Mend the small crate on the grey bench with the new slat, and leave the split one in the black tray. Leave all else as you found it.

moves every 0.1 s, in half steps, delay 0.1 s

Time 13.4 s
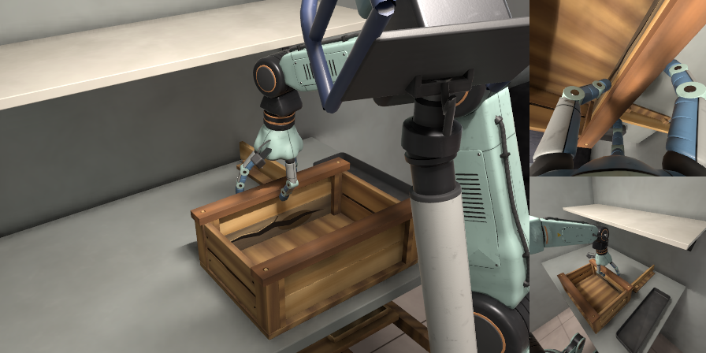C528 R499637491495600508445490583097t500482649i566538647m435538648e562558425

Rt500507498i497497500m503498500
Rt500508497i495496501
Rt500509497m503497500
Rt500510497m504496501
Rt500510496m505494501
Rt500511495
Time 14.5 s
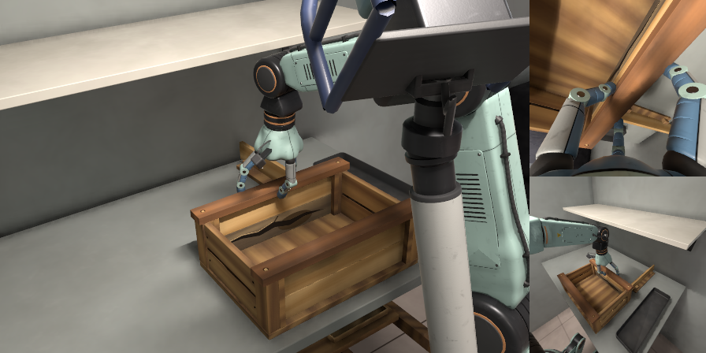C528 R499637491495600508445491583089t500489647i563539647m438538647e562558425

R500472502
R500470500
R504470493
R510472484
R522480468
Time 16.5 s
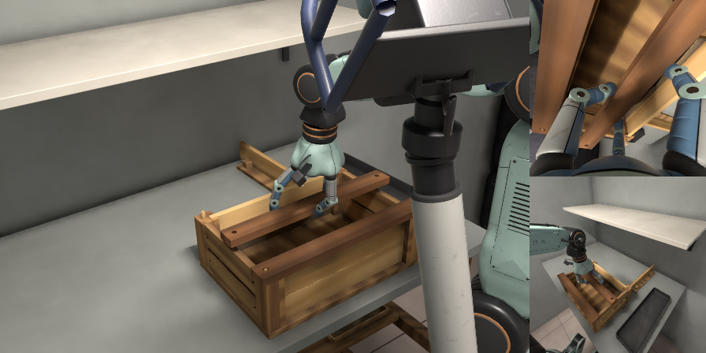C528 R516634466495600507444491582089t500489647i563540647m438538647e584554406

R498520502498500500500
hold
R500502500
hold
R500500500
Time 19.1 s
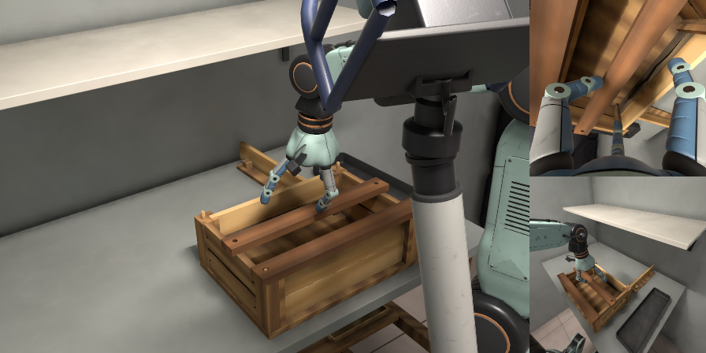C528 R513628470494599509444489582114t500468646i571542647m429541647e581554408

R450502577
R450520575503502503500
R457532564
R469532546
R479524530503500503500t500499500
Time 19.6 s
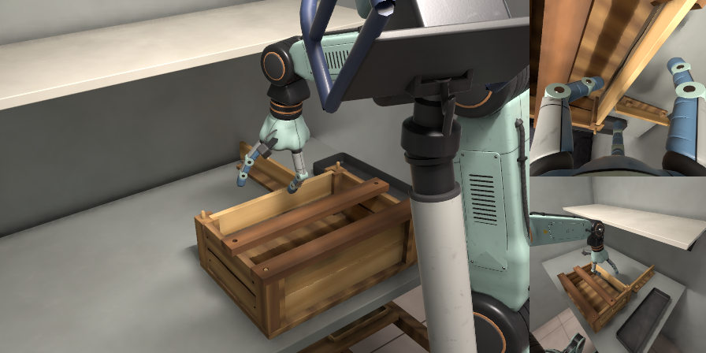C528 R501630488493599510445487582113t500469645i571541647m429541647e566557421

R490512516
hold
R500500500
hold
Rt500507500i501501498m498501498
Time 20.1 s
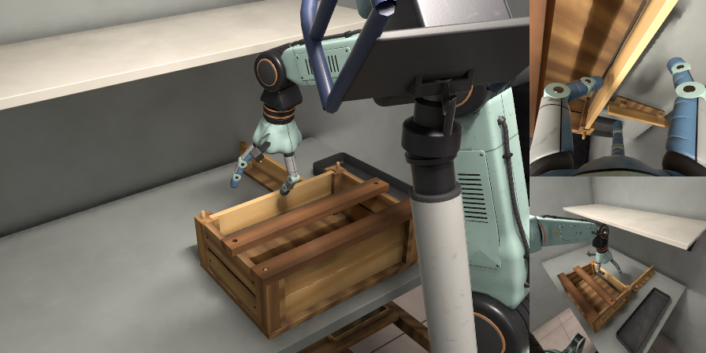C528 R498634493492599512445486582114t500468645i571541647m429541647e563558424

Ri496498501m503498501
Ri495497501m504497501
Ri493496502m506496502
Rt500501500
Ri495497501m504498501
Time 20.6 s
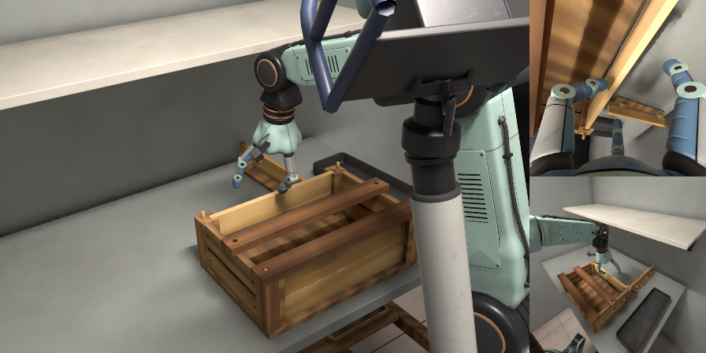C528 R498634493492599512445486582103t500475645i566538647m433539647e563558424

Ri496497501m504498501
Rt500499501i496498501m504498501
Ri496498500
Rt500498501m503498500
Ri497498500
Ri497498500m502499500
Ri497498500m503499500
R500502500i495497500m504498500
R500514498
R502526498i496498499m504497499
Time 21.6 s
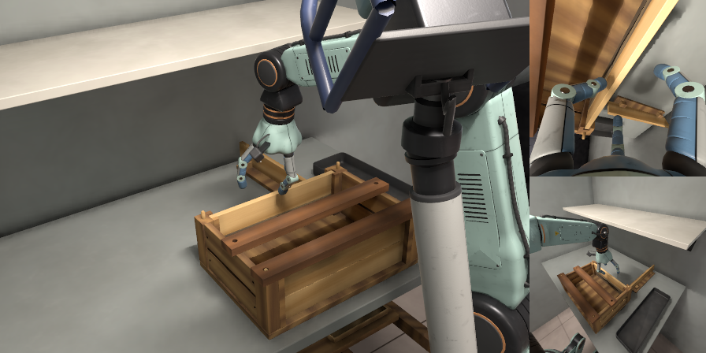C528 R498634493492599512445486582089t500473646i555532648m442534649e563558424

R503534497i496498499m504497499
R503540497i496498499m504497499
R503536497i496498499m505497499
R502526498i497498499m505497499
R502514498m505498499
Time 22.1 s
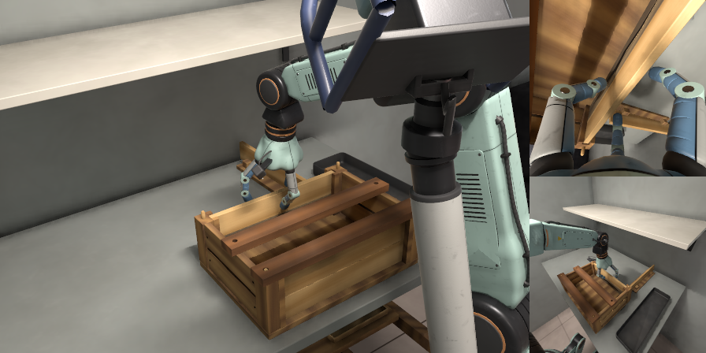C528 R498643492492599512445486582079t500473646i549528647m448529648e562558425

hold
hold
hold
Rt500508502i489493500m511493500
hold
Rt500508502i489494500m511493500
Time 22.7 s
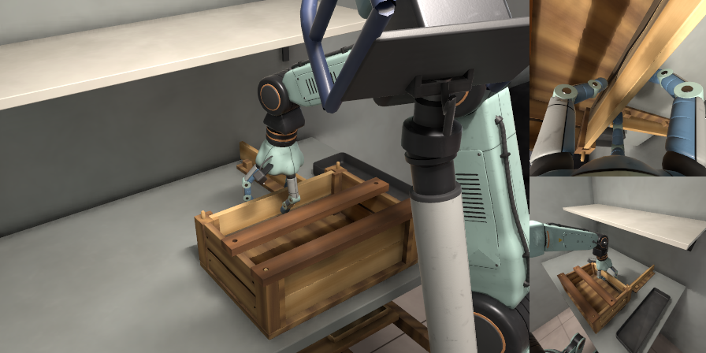C528 R499644492492599512445486582065t500477648i543524647m457525647e562558425

Rt500512498i490495500m510494500
Rt500514497i492496500m508495500
Rt500512496i493496500m506497500
Ri492494499m507495499
Rt500503499i491492499m508494499
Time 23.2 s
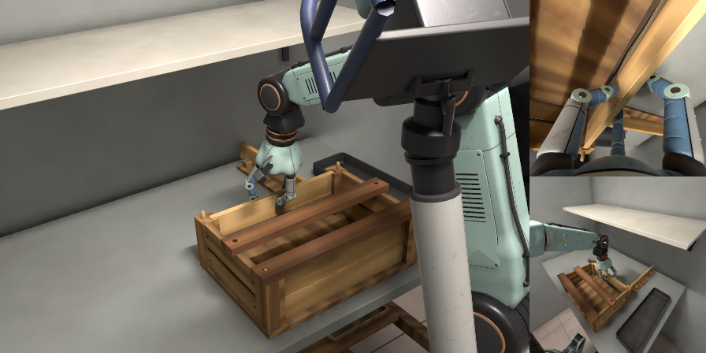C528 R499645492492599512445486582037t500493645i531519647m469519647e562558425

Rt500505498i491491498m509493498
R500500498t500507498i493490498m508492499
Rt500508497i497490497m504492498
Rt500509496i500490497m501492498
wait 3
Rt500502497i504499500m494499500
Rt500503496i506498500m491499500
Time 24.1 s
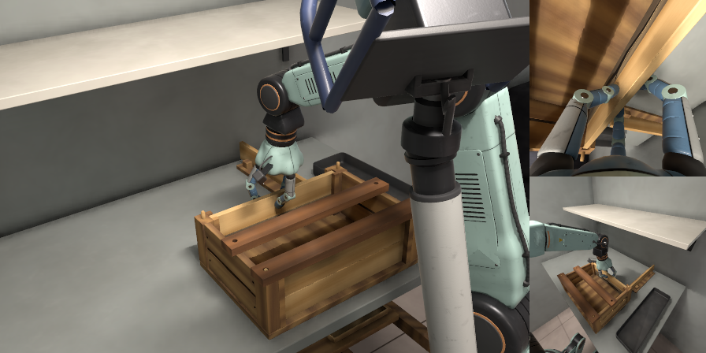C528 R499645492492599512445486582030t500494646i527518646m474517646e562558425

Rt500504496i508498501m489498500
Rt500505497i507495501m490496500
R500496500t500505499i505493501m496495500
R500486500t500505500i500492499m503493500
R500472500
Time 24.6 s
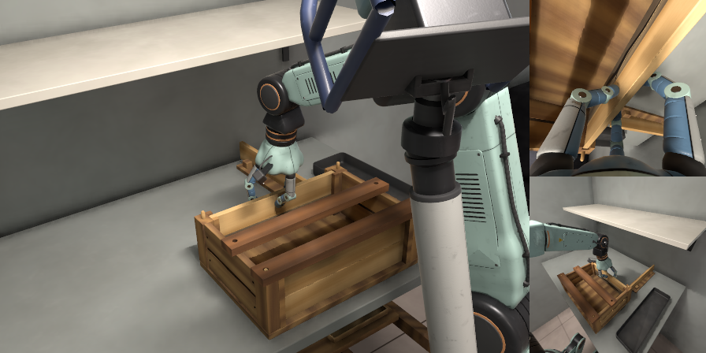C528 R499644492492599512445486582042t500494645i535518648m463518647e562558425

R500452500
R500438498t500502498i493499499m509499499
R497430497502498500500t500504496i489499497m514499497
R491428494502494500500t500506494i486499497m516500497
R476438480500482500500t500507493i487497496m514498496
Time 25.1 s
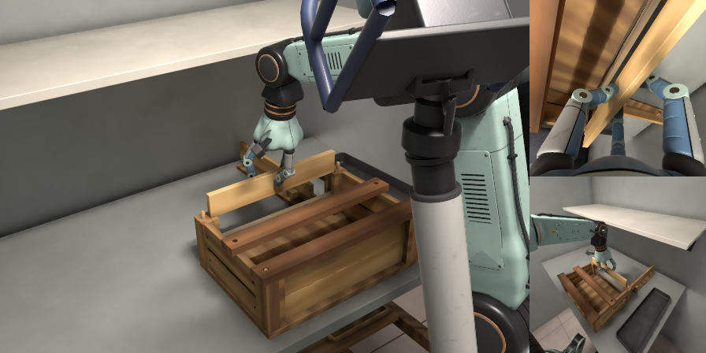C528 R498629491491599513444485582033t500494645i528519646m473519646e564557423

R458450466500468498500t500507495i493495498m507496498
R439464451502456498500t500507498i500492499m498493499
R423474440502448498500
R417484432502444498500
R416494428502442498500
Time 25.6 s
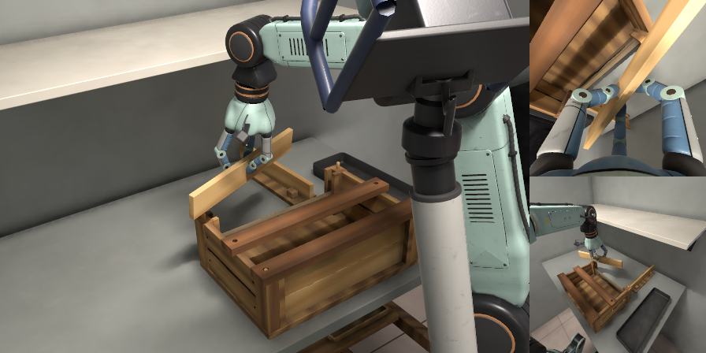C528 R483618479489599511418485555025t500494645i522517645m478518645e562558424

R416506426502440498500t500503499i513500503m486498503
R420516429500442498500t500504499i518499503m482498503
R426532430500442498500t500505498i518498502m482498502
R434546430498442498500t500507497i515497500m485497500
R442564431499442496500t500508496i505496499m495496499
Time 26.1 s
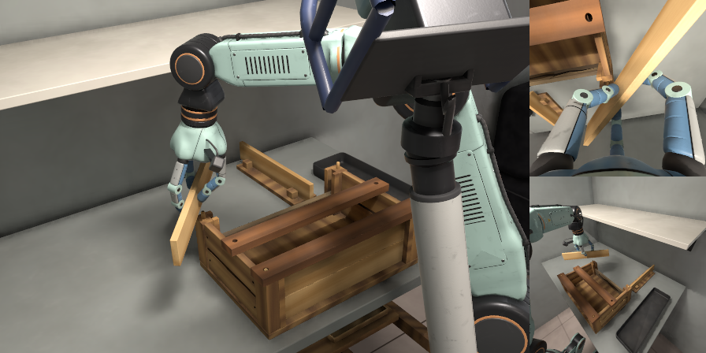C528 R461622459487599506401487503045t500494646i538518648m462518648e552561426

R451578436497444495500t500508495i495495499m506495499
R462590442497450495500
R474592451497456497500
R482584461497464497500
R488570471497472497500
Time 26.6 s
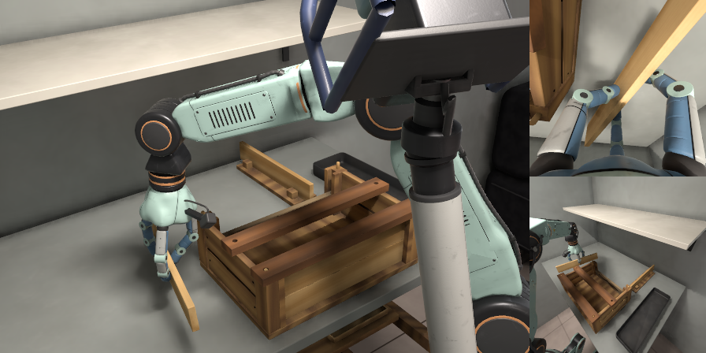C528 R450645443491600499410491457044t500495645i539518648m462519648e540566427

R492552480496480499500
R496534489498488500500
R499518494
R498508498500498502500
hold
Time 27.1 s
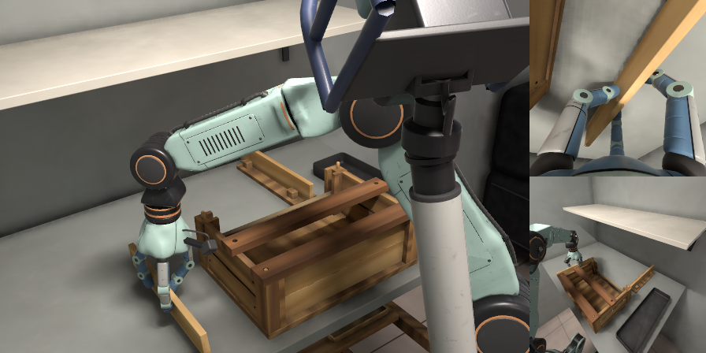C528 R448656439493600496417492445044t500495645i539518648m462519648e534569427

hold
hold
R502510502498502502500
R503520507497502505500
R503520507497502505500
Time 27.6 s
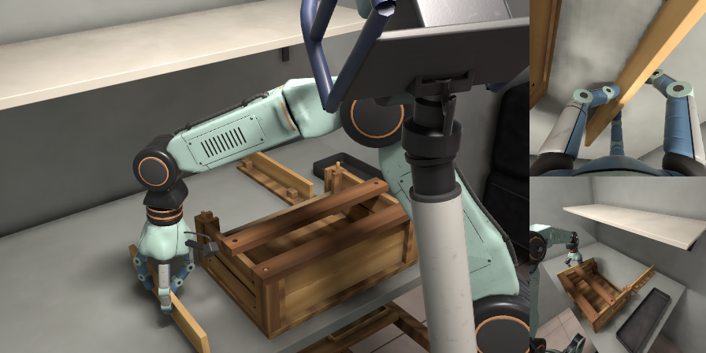C528 R448658439491599495417490446044t500495645i539518648m462519648e535569427

R501514504499502506500
R502510502
hold
hold
hold
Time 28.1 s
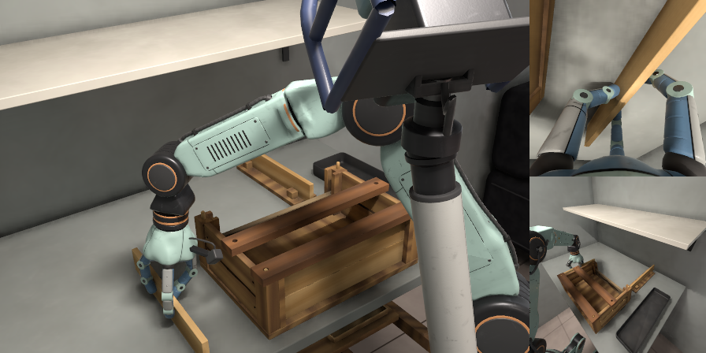C528 R449661440488599494417486446044t500495645i539518648m462519648e536568428

Rt500493499i513507500m487507500
Ri514508500m487508500
Rt500493499m486508500
Rt500492499i507506499m492506499
Rt500488502i499502499m500502499
Rt500486503i496501499m503500499
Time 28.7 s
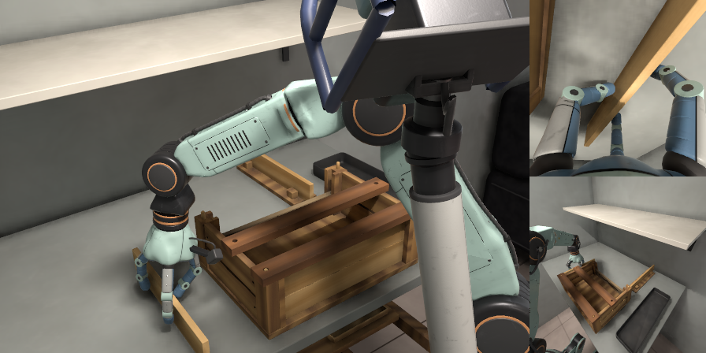C528 R449660440488599494417486446070t500487644i552526648m449526648e536568428

Rt500490503m504499499
hold
Ri498500500m502500500
Ri499500500
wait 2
R500480500
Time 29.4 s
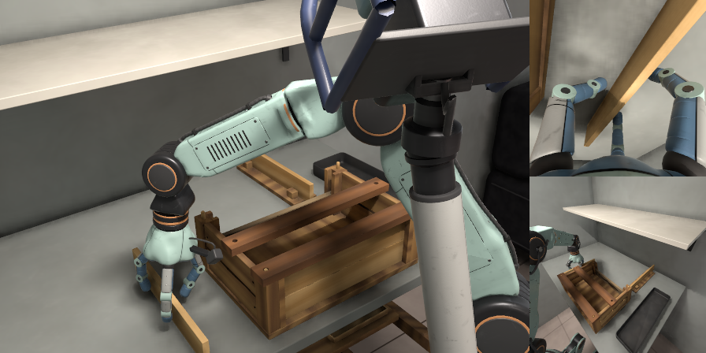C528 R449660440488599494417486446074t500474647i547527647m453527647e536568428

R500458502
R501438504500504500500
R506424510498510500500
R521414525500526500500
R537412543500542500500
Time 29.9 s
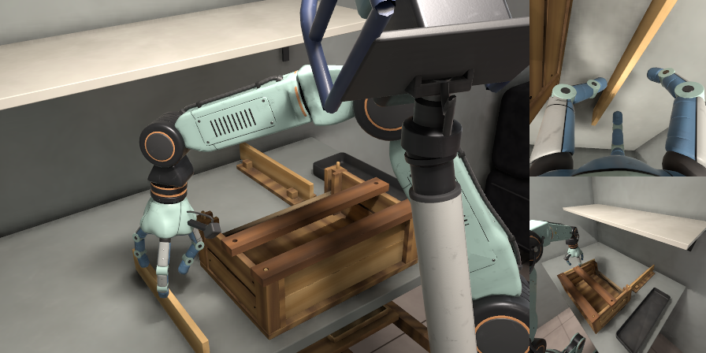C528 R450645442487599494413486452074t500474647i547527647m453527647e539566427

R551426557500552500500
R559440565500558500500
R565460568500560500500
R568476571500558500500
R571492574500558500500
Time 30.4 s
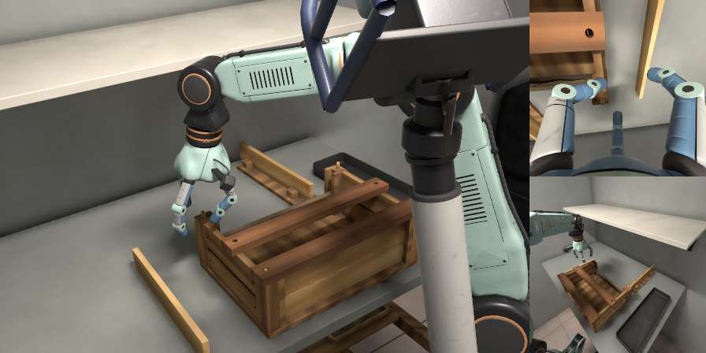C528 R464629457485599500401485496074t500474647i547527647m453527647e553560426

R575506575500560498500
R574520572500558498500
R572530572500558498500
R567540568500558498500
R561546565502554500500
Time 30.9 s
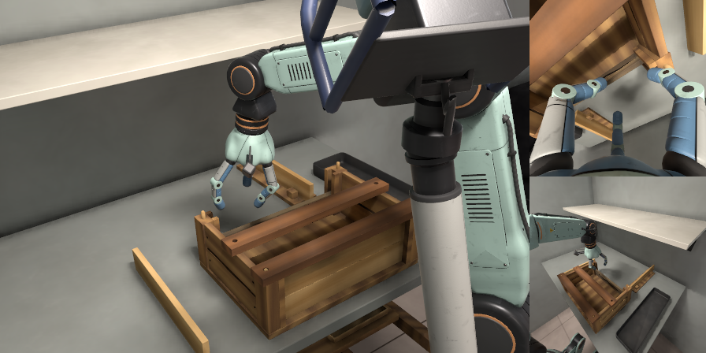C528 R486633479488599508417486554074t500474647i547527647m453527647e562558424

R551548557502548500500
R539544546500540498500
R527536533500528498500
R520528521502518498500
R510516510502510500500
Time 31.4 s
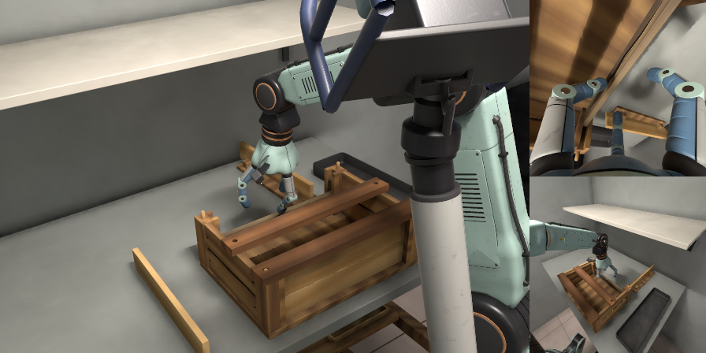C528 R497645492492599512443486581074t500474647i547527647m453527647e561558426

R503506503
hold
R500500500
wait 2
R500514500
R502530498
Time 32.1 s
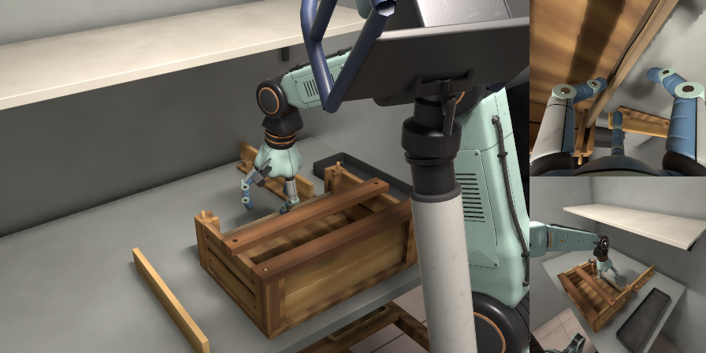C528 R498646492492599512445485582074t500474647i547527647m453527647e561558426

R502538498
R502540498
R503536497
R502528498
R500514498
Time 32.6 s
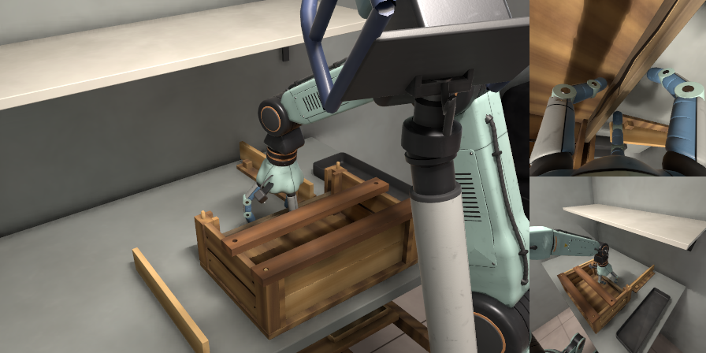C528 R499656492492599512445485582074t500474647i547527647m453527647e559559428

R500504500
R500500500
hold
Rt500509500i492496500m509495500
Rt500508502i488493500m512493500
Rt500508502i488494500
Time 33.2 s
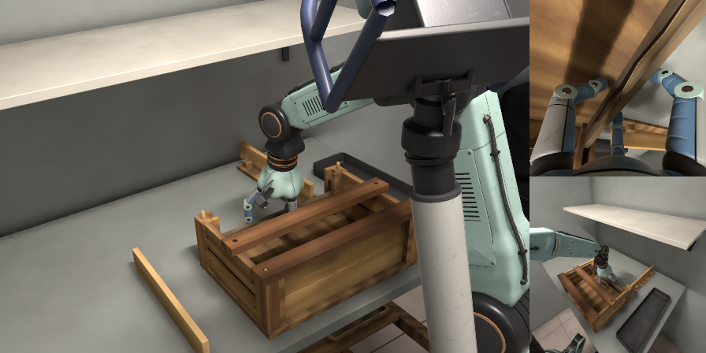C528 R499658492492599512445485582067t500477647i544525647m457525647e559559428

Rt500510500i489494500m510494500
Rt500513497i491495500m508496500
Rt500512496
Ri494496499m506496499
Rt500504499i494495499m506495499
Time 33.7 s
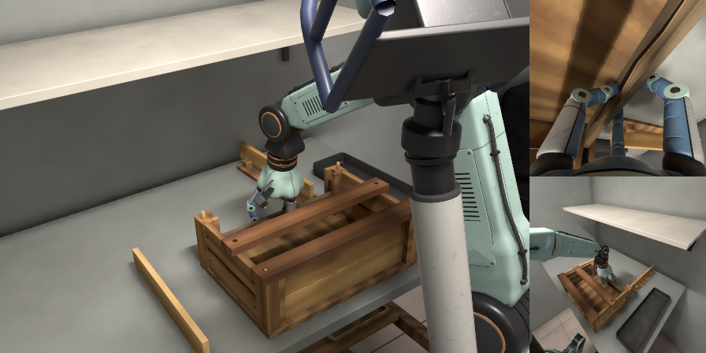C528 R499657492492599512445485582037t500493646i531519647m469519647e559559428

Rt500506498i493493498m507494498
Rt500507497i494492498m506493498
Rt500509496m504493498
Ri497491498m502493499
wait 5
R500486500
R500470500
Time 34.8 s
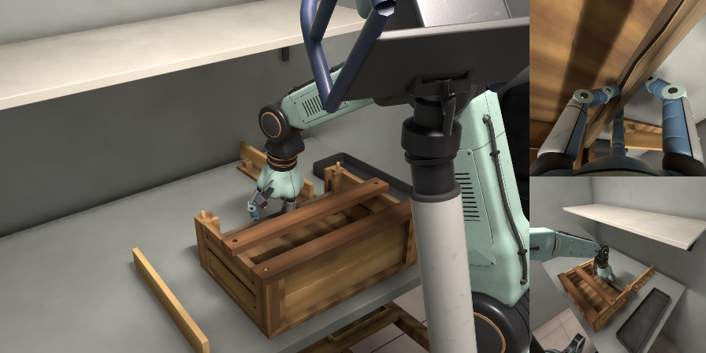C528 R499657492492599512445485582032t500494646i528518647m472517647e559559428

R500448500
R500430500
R500420500
R500414500
R500414500
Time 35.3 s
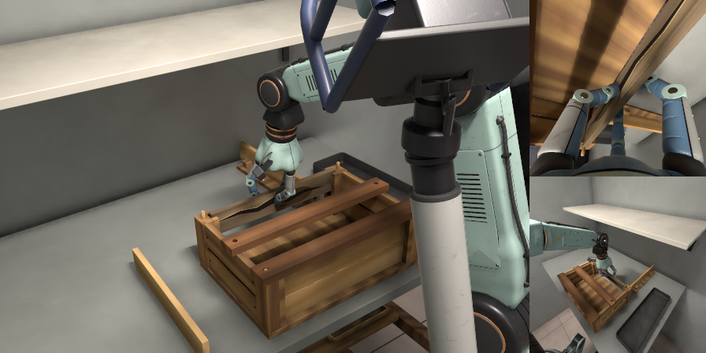C528 R499640492492599513445485582032t500494646i528517647m472517647e562558425

R505420503500496500500
R522432513500484500500
R542442524500472498500
R566454535499460496500
R584464546499448496500
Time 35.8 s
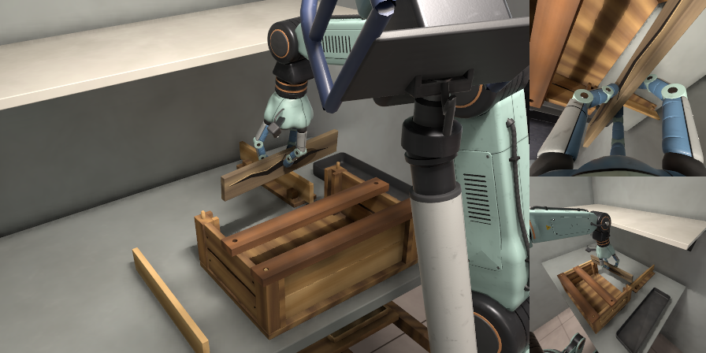C528 R505621495490599511433485573032t500493646i528516647m472517647e565557421

R596474555499442496500
R602484558497440495500
R601494560497438495500
R601502560499438496500
R600512557499440496500
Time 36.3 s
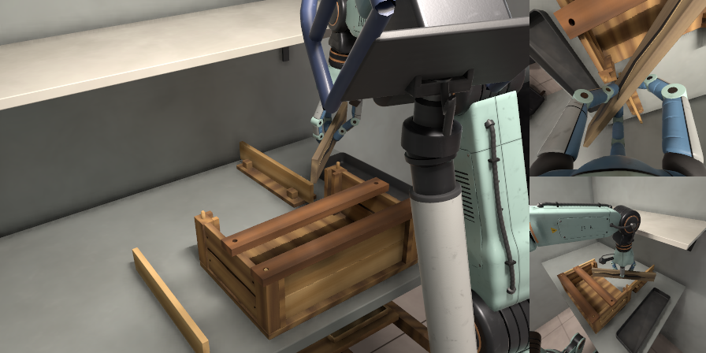C528 R532615510489599503404489526032t500493647i528516647m472517647e564557424

R598524557501438496500
R586542556501440496500
R572560555502442498500
R553582555502448498500
R538598552503454497500
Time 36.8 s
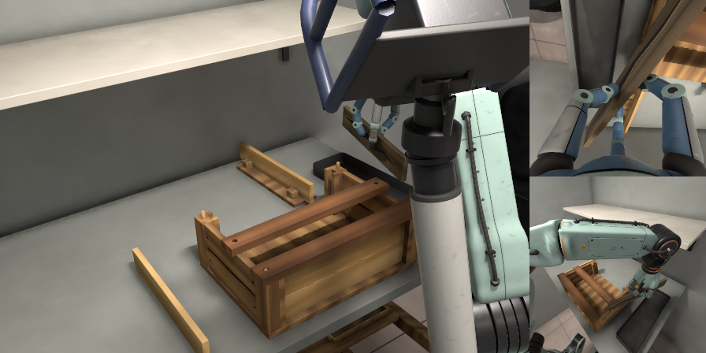C528 R555626525490599498405490470032t500493647i528516647m472517647e565561438

R519594541503464497500
R509582533502472498500
R503560523502482498500
R499540514502490498500
R498522508500494500500
